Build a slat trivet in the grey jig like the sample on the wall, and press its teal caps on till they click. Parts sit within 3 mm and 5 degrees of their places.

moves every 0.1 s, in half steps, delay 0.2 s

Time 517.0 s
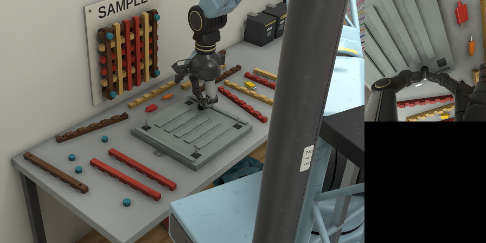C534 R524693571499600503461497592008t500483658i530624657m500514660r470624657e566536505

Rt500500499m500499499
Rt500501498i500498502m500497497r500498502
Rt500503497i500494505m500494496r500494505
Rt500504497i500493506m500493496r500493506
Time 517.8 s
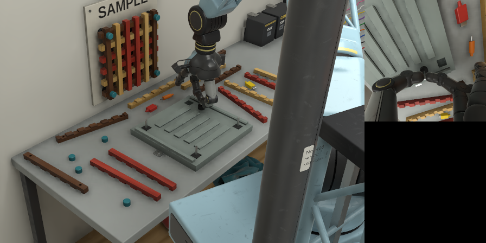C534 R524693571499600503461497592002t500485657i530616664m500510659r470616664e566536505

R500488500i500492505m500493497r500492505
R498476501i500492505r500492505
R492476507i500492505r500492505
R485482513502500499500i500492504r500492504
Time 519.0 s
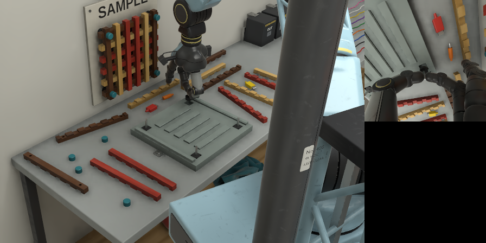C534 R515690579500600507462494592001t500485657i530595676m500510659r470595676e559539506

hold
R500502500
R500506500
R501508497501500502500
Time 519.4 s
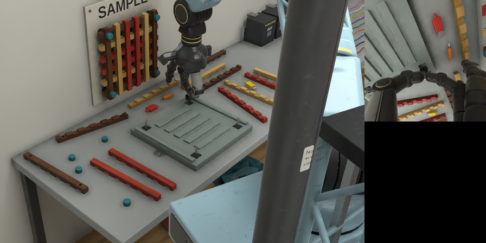C534 R515689580500600508462492592001t500485657i530595677m500510659r470595677e558538506

R501510497
R502510499502500503500
R500512500
R500510500
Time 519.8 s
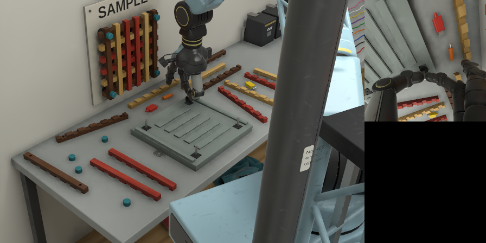C534 R515691579499600509462492592001t500485657i530595677m500510659r470595677e559539506

R500508500
R500508500
R500510500
R500510500
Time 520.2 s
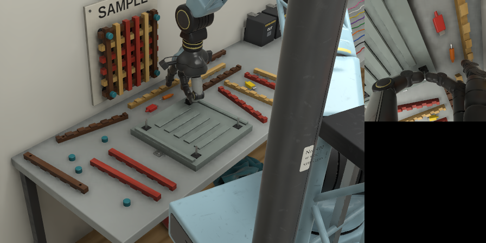C534 R515693579498600509462491592001t500485657i530595677m500510659r470595677e559540507

R500510500
R500508500
R499506498
hold
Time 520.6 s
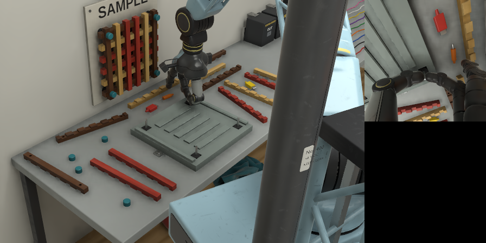C534 R515695580498600509462491592001t500485657i530595677m500510659r470595677e558541508

hold
hold
Rt500503499m500495497
Rt500501500m500498499
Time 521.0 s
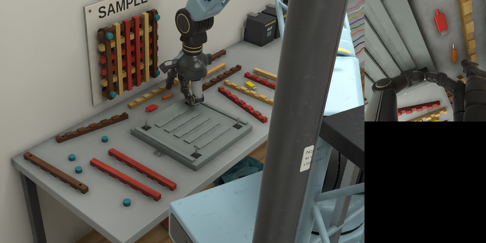C534 R515696579498600509462491592001t500485657i530595677m500510659r470595677e558541508

Rt500499500m500501500
hold
Rt500499500
Rt500498500m500501500
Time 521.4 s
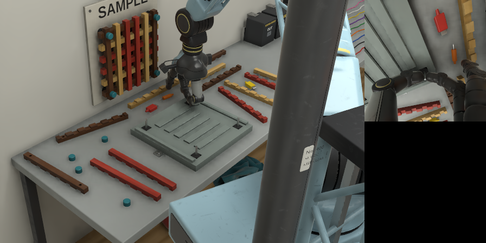C534 R515696579498600509462491592003t500484657i530595677m500511660r470595677e558541508

Rt500496500m500503500
Rt500495500m500504500
Rt500497500i500505497m500504500r500505497
Rt500499500i500516491m500503500r500516491
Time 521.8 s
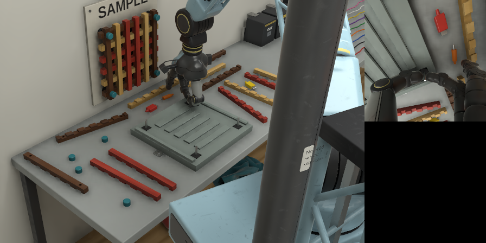C534 R515696579498600509462491592008t500482657i530595677m500513660r470595677e558541508

Rt500501500i500519489r500518489
Ri500518488r500518488
Ri500515489r500515489
Ri500510492r500511492
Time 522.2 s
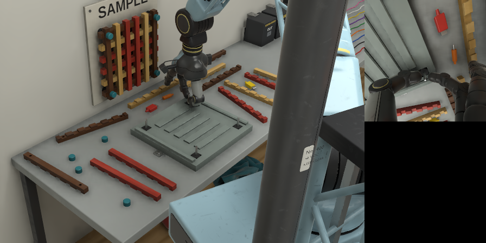C534 R515696579498600509462491592013t500480657i530608669m500516660r470608670e558541508

Ri500506495r500507495
R500498500i500503497
R500490500r500501499e512498500
R501478502e513492495
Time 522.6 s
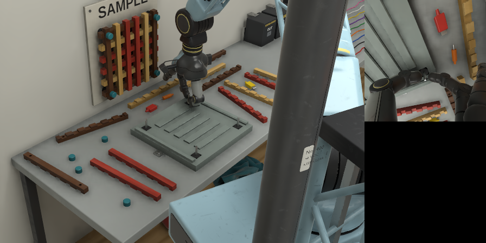C534 R515696579498600509462491592012t500481657i530623659m500516660r470624658e558541508

R503466501r500502498
R503460498
R512460489
R521466481r500503497
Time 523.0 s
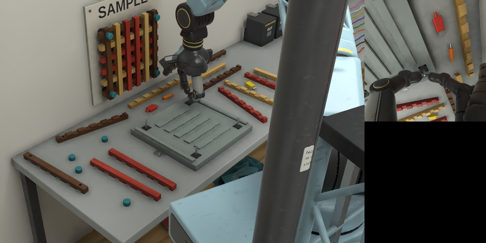C534 R515691579498600509462491592012t500481657i530624657m500516660r470623659e560539506

R521474481
R517484486
R510492494
R505498497
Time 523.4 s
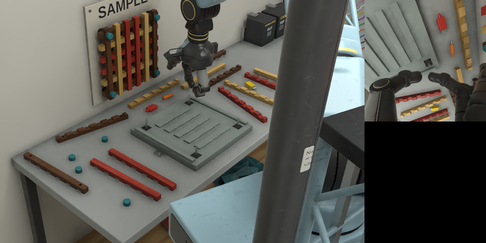C534 R518685576498600510462490592012t500481657i530624657m500516660r470622659e563533502

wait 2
Rt500500501m500501501
Rt500492509i500495504m500509508r500499501
Rt500472519i500485512m500531519r500488509
Rt500445520i500474517m500550519r500476515
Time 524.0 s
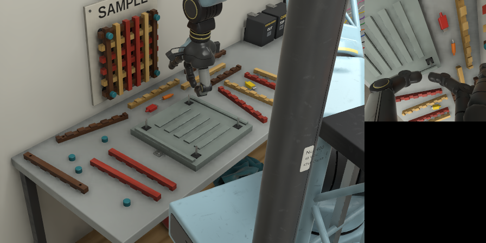C534 R520684575498600509462491592013t500481658i530624657m500517660r470622659e564532501

Rt500438511i500472517m500557510r500476515
Rt500457502i500480511r500480510
Rt500477497
Rt500488496m500512497
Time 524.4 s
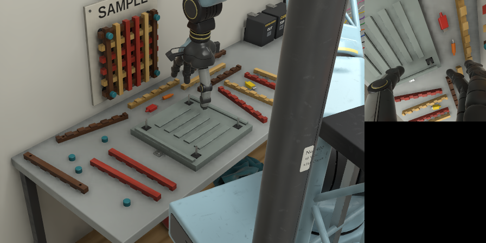C534 R520684575498600509462491592126t500425681i530597675m500574682r470599674e564532501

Ri500498500
Rt500497498i500497500m500502499r500497501
R503496510500496500500t500503499i500495500m500494500r500494501
R509492523500492500500t500507500i500492500m500491500r500491501
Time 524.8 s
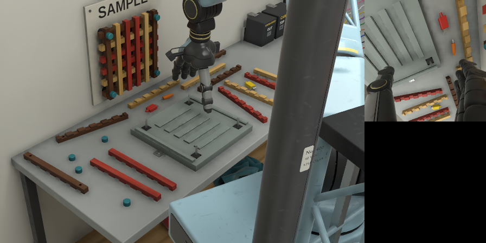C534 R519684575498600509462491592152t500409677i530590678m500590678r470591678e564532501

R517488546498486501500t500509499i500491499m500490499r500490499
R527486567498480501500t500510499i500490499m500490499r500490499
R535488593501474502500t500509499i500490499m500490499r500490499
R544496611501468502500t500507500i500490500m500490500r500490500
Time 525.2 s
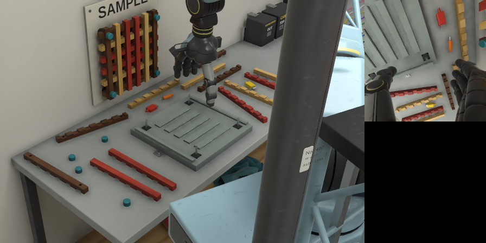C534 R521682580498600509457491590141t500416677i530581679m500580679r470581679e567534503

R546508619501466502500t500507500i500490500m500490500r500490500
R546522615501466502500t500507500i500489500m500489500r500490500
R537536596501472502500t500508500i500489500m500489500r500489500e532594551
R529542573501478502500t500508500i500489500m500489500r500489500e521584541
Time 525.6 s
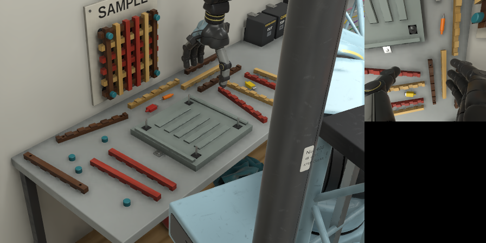C534 R531682605495600507436491576116t500426676i530567678m500565678r470567678e576547512

R518536547503486501500t500509499i500489500m500489500r500488500e508560530
R509524527502492499500t500509499i500488500m500488500r500489500e502536515
R502510511t500510500i500488500m500488500r500489500
R499504503t500510500i500488500m500488500r500489500
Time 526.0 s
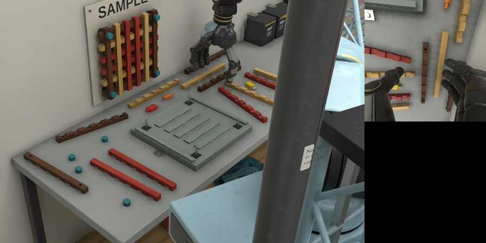C534 R536690618493600505425491566093t500436676i530554678m500552678r470553678e581565521

Rt500510500i500488500m500488500r500488500
Rt500510500i500488500m500488500r500488500
Rt500510500i500488500m500488500r500488500
Rt500511500i500489500m500489500r500488500
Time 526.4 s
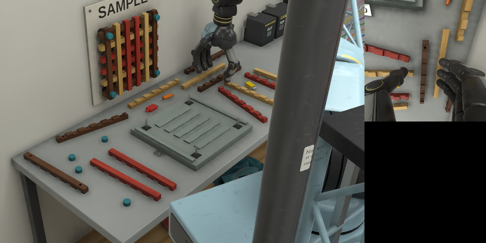C534 R537690619493600505425491565068t500446676i530539678m500537678r470540678e581567522

Rt500512500i500489500m500489500r500488500
Rt500512500i500490500m500495500r500490500
Rt500512500i500495500m500495500r500495500
Rt500512500i500497500r500496500
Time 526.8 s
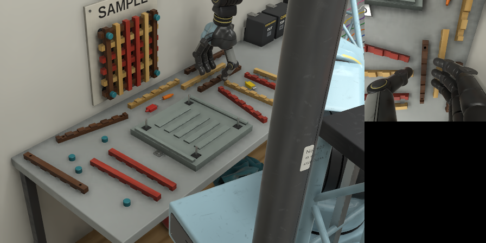C534 R537691619493600506425491565042t500459676i530526678m500524678r470526678e581567522

Rt500512500r500498500
Rt500501500
Rt500502499i500497499m500498499r500497499
Rt500502500i500499500m500499500r500499500
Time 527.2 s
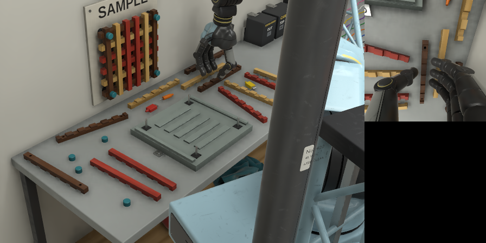C534 R537691619493600506425491565026t500472676i530521678m500521678r470521678e581567522

Rt500505500m500500501r500501500
Rm500501500r500501500
R500500500t500499500
R500506500t500502499i500498500m500498499r500498500
R500514500502500499500t500501500i500500501m500500501r500500501
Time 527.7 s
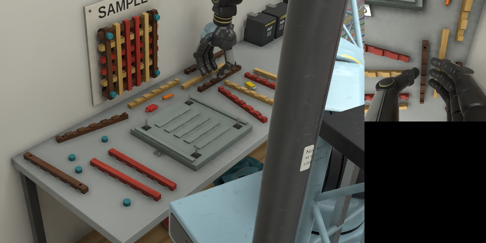C534 R537691619493600506425491565022t500475676i530520678m500520678r470520678e581567522

R498526501i500501500m500500501r500501500
R498534501t500504499i500499499m500499499r500499499
R500532500t500502501i500501500m500500499r500501500
R503520501
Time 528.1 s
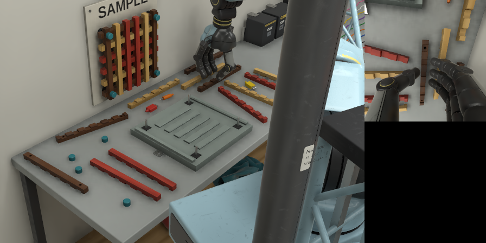C534 R536693619494600506425491565022t500476675i530520678m500520679r470520678e580568522

Rt500500501m500501501
R500504500
Rt500499500
hold
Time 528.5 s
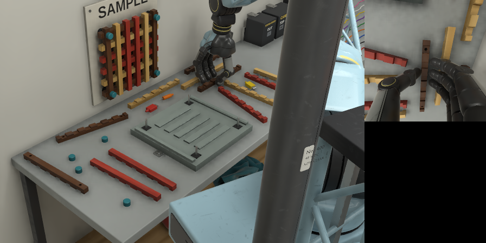C534 R537698619494600506425491565019t500478676i530521678m500520678r470521678e580571523

Rt500502500i500498500m500498500r500498500
Rt500504500i500495500m500494500r500495500
Ri500495500r500495500
Rt500504500i500495500m500494500r500495500
Rt500499500i500499500m500499499r500495500
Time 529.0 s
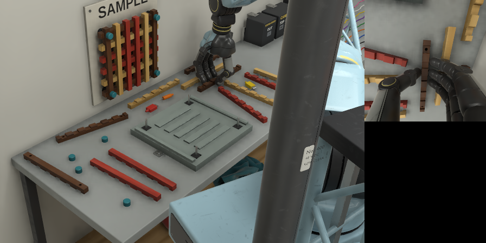C534 R537698619494600506425491565015t500480676i530518678m500517679r470518678e580571523

Rt500501500i500499500m500498499r500499500
Rt500505499i500497499m500496499r500498499
Rt500509497i500495498m500495498r500497498
Rt500511496m500494498r500495498
Rt500510496i500495498
Rm500494498
hold
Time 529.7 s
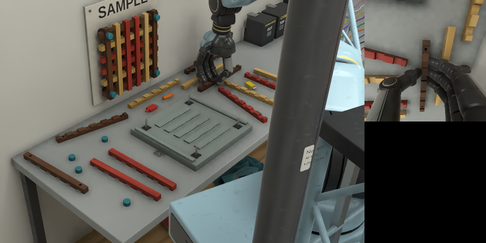C534 R537698620494600506425491565012t500480676i530516678m500515678r470515678e580571523

hold
R500490500
R500474500
R500448500
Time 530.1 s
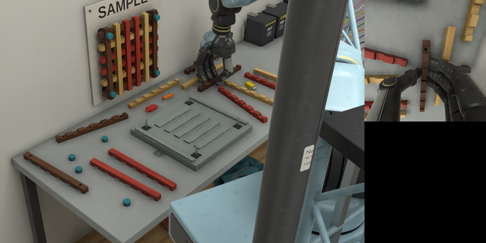C534 R537698619494600506425491565011t500481675i530516678m500515678r470515678e580571523

R498428497
R498428480
R498440460
R496456429e521428460
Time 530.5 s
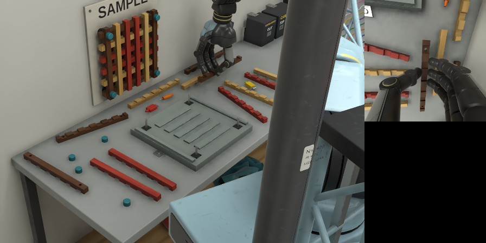C534 R536686619493600507425491565011t500481675i530515678m500515678r470515678e580565521

R491468401
R491480380
R489488373
R489496370
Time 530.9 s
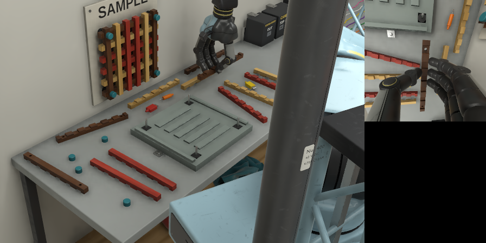C534 R535678603494600507425490565011t500481675i530515678m500515678r470515678e583549512

R489498370
R489500370e498438445
R489502370
R491506369
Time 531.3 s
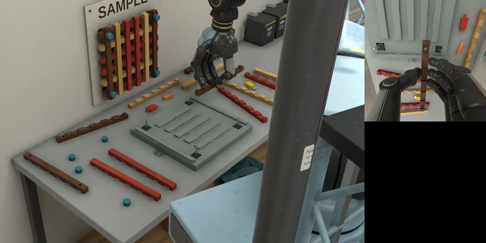C534 R533677575494600507425490565011t500481675i530515678m500515678r470515678e583532500

R489508370
R489512373
R491516376
R491520389
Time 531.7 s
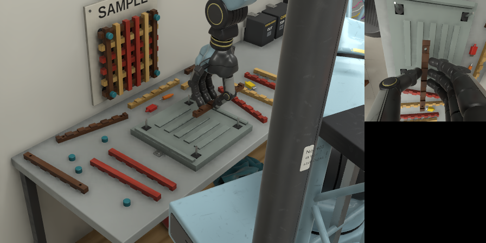C534 R530679548493600507425490565011t500481675i530515678m500515678r470515678e579520488

R493518409498500501500
R494514439
R499510462
R499506482
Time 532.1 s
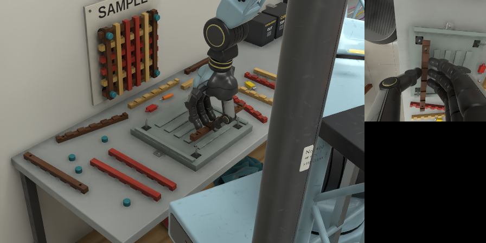C534 R528682527493599507425490565011t500481675i530515678m500515678r470515678e572513480

hold
hold
hold
R500500500
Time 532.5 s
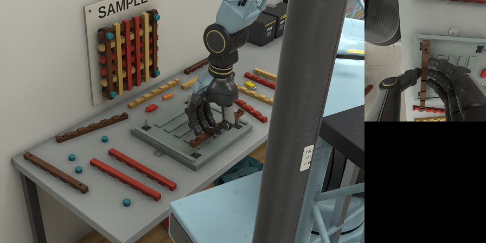C534 R528683523493600507425490565011t500481675i530515678m500515678r470515678e570512479

R502502499
R501506497502500499500
R501506497503502501500
R499506498
R503508501
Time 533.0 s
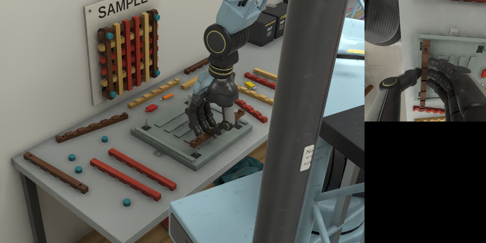C534 R528684523493600507425490565011t500481675i530515678m500515678r470515678e569512479

R502512499
R500512500
R499512498
R500512500
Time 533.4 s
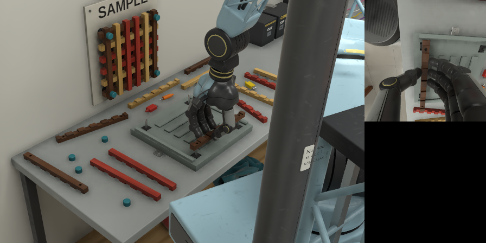C534 R529685523493599508426489566011t500481675i530515678m500515678r470515678e568513480

R500512500
R500510500
R500510500
R500510500
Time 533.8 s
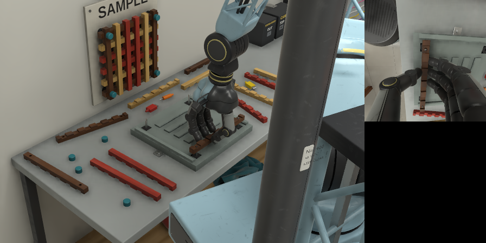C534 R528689523493599508426489566011t500481675i530515678m500515678r470515678e566514482

R500510500
R500512500r500494498
R500512500
R500512500
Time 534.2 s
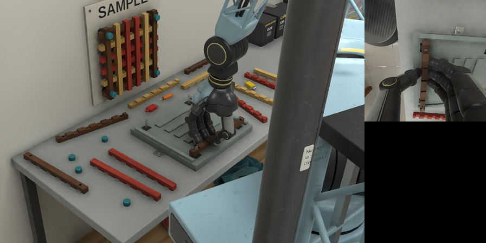C534 R528691523492599508426489566011t500481675i530515678m500515678r470515678e564516484

R500508500
R500500500
hold
R500500500
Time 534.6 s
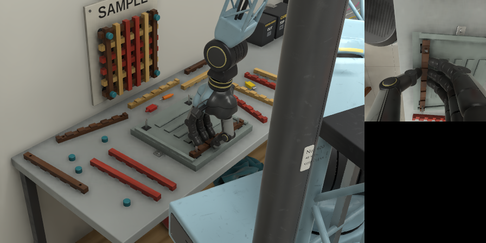C534 R528692523492599508425489566011t500481675i530515678m500515678r470515678e563517485

hold
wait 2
Rt500506498i500497499m500497499r500496498
Rt500501500i500499500m500499500r500499500
Rt500499500i500501500m500501500r500501500
